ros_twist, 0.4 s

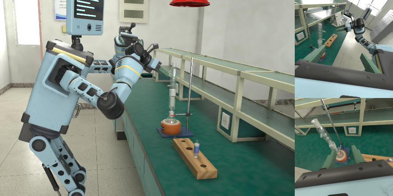R 535 -273 388, 79 28 -54, 33 -94 -1, 48. L 415 76 515, 13 -92 -37, -97 -19 15, 110. Base. Camera 173 -1636 592, 20 95 -24, 98 -19 3

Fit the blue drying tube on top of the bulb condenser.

right_twist: {linear: {x: 0.035, y: -0.162, z: -0.165}, angular: {x: 0.00, y: 0.00, z: -0.25}}
right_gripper: {position: 0.048}
left_twist: {linear: {x: 0.000, y: 0.000, z: 0.000}, angular: {x: 0.00, y: 0.00, z: 0.00}}
left_gripper: {position: 0.110}
cmd_vel: {linear: {x: 0.000, y: 0.000}, angular: {z: 0.000}}
